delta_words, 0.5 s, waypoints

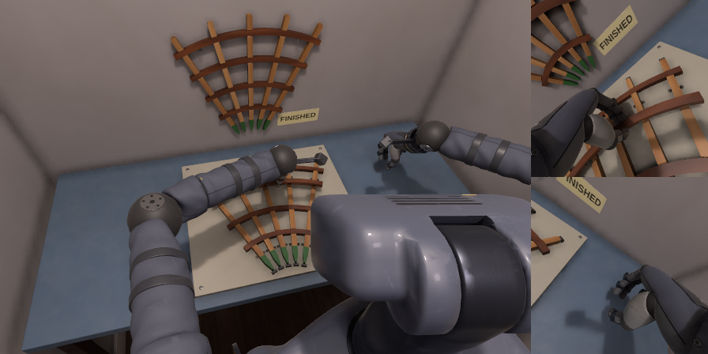R 373 722 685, 0 100 0, -14 0 99, 24, tips 15 27 124, 23 66 125, 7 66 125, -10 40 66, -22 39 60. L 50 756 636, 0 100 0, 12 0 -99, 9, tips 14 -34 124, 24 -58 125, 6 -58 126, -10 -43 56, -22 -42 51. Base. Camera 796, 1 76 65, 100 -2 0

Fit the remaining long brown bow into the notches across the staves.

R left 1 up 1 close 1t499500500i500500500r500500500l500500499 L right 1 down 3 away 1 ccw 1 close 9t501488496i499505498m500506497r500500500l500500500 B500500500
